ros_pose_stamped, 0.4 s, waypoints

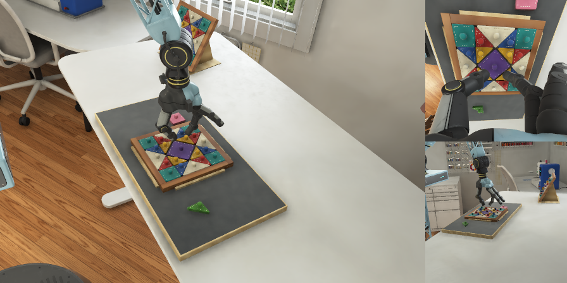R 622 18 111, 7 1 -100, 100 3 7, 27, tips 0 -26 176, 30 117 164, 0 25 178, -30 118 162. Base. Camera 229 -751 822, 42 63 -65, 87 -49 8
pose: {position: {x: 0.6221, y: 0.0180, z: 0.1106}, orientation: {x: 0.696, y: 0.717, z: 0.028, w: 0.023}}
gripper: {position: 0.0274}
thumb: {thumb_x: 0.0000, thumb_y: -0.0261, thumb_z: 0.1763}
index: {index_x: 0.0303, index_y: 0.1168, index_z: 0.1638}
middle: {middle_x: 0.0000, middle_y: 0.0246, middle_z: 0.1783}
ring: {ring_x: -0.0303, ring_y: 0.1184, ring_z: 0.1619}
base: {forward: 0.0000, left: 0.0000, turn_left: 0.000}

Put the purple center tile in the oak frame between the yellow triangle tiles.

pose: {position: {x: 0.6215, y: 0.0038, z: 0.2006}, orientation: {x: 0.697, y: 0.717, z: 0.026, w: 0.023}}
gripper: {position: 0.0349}
thumb: {thumb_x: 0.0000, thumb_y: -0.0299, thumb_z: 0.1763}
index: {index_x: 0.0303, index_y: 0.1254, index_z: 0.1562}
middle: {middle_x: 0.0000, middle_y: 0.0278, middle_z: 0.1782}
ring: {ring_x: -0.0303, ring_y: 0.1239, ring_z: 0.1568}
